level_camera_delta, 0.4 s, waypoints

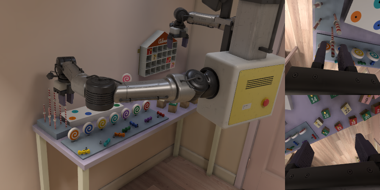R 230 416 1660, 0 100 0, 87 0 50, 94. L -304 593 1200, -4 100 0, 68 2 73, 28. Base. Camera 764, 3 41 91, 100 -7 0

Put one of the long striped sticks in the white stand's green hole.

R500500500 L500511499501500501500 B500500500
